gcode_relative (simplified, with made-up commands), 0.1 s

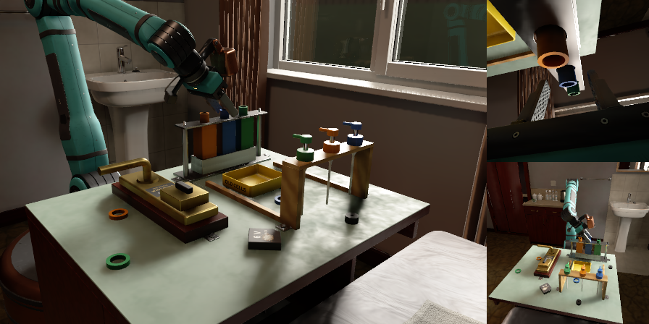R 451 191 158, 4 66 -75, -100 4 -1, 56. Camera 1263 -513 386, -68 65 -33, 69 73 1

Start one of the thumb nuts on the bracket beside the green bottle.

G91 G1 X5.4 Y9.1 Z6.2 A-2.5 B0.1 C1.0 S52.0
